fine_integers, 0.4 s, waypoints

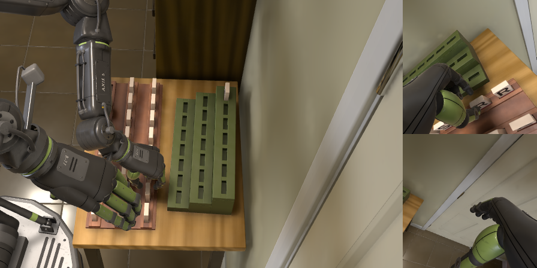R 454 -158 489, 0 0 -100, 100 0 0, 96, tips 15 -12 123, 21 106 124, 4 106 125, -13 107 122, -28 104 102. L 478 96 67, 0 0 -100, -99 -12 0, 12, tips 15 -28 124, 15 -66 125, 6 -43 74, -10 -40 66, -21 -39 59. Base. Camera 614 -509 1235, -2 55 -83, 99 13 6
45363,-15813,48885,-22208,-22187,20,9600,1495,-1202,12307,2112,10564,12424,395,10632,12533,-1254,10667,12163,-2815,10435,10223,47795,9584,6695,-23511,20800,38,1228,1478,-2754,12416,1521,-6635,12548,622,-4329,7422,-985,-4044,6586,-2132,-3886,5948,0,0,0

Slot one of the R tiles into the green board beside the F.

45369,-15831,48876,-22212,-22194,22,9600,1492,-1200,12307,2113,10562,12425,393,10631,12533,-1256,10666,12164,-2816,10434,10224,47798,9482,4946,-23508,20802,20,475,1528,-3204,12366,1568,-5979,12570,611,-4342,7446,-985,-4044,6676,-2085,-3887,5990,2,-1,-1
